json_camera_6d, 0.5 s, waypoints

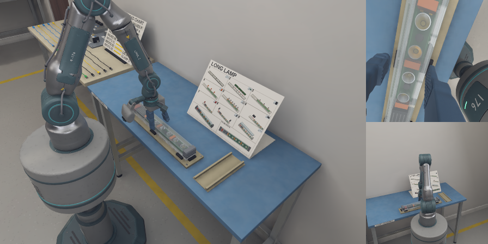R -140 19 1229, -1 78 63, -77 39 -50, 67. Base. Camera 853, 1 -77 -64
{"arm": {"position": [-0.140, 0.019, 1.229], "rotation": [0.638, 0.490, -0.594, -0.770, 0.395, -0.501], "gripper": 0.067}, "base": [0.000, 0.000, 0.000]}

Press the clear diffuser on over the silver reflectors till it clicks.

{"arm": {"position": [-0.140, -0.054, 1.167], "rotation": [0.638, 0.489, -0.595, -0.770, 0.396, -0.500], "gripper": 0.090}, "base": [0.000, 0.000, 0.000]}
